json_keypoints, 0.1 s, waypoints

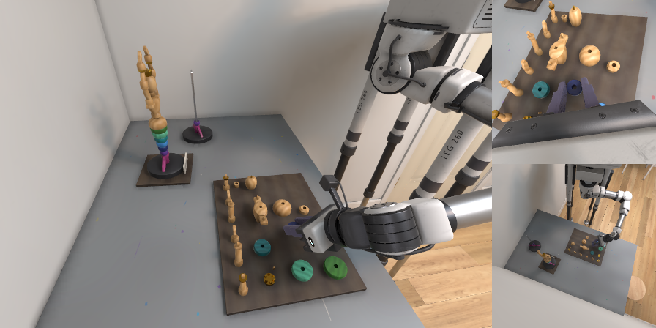R 603 138 55, 16 -69 -71, -97 -23 0, 28. Base. Camera 867 400 495, -35 -72 -60, -91 42 3
{"arm": {"points": [583.7, 220.3, 140.2, 626.8, 143.2, 55.4, 580.1, 132.1, 55.4]}, "base": [0.0, 0.0, 0.000]}

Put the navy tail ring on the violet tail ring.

{"arm": {"points": [581.0, 202.9, 150.6, 621.7, 125.0, 66.4, 581.6, 115.0, 66.4]}, "base": [-0.1, 0.2, 0.000]}
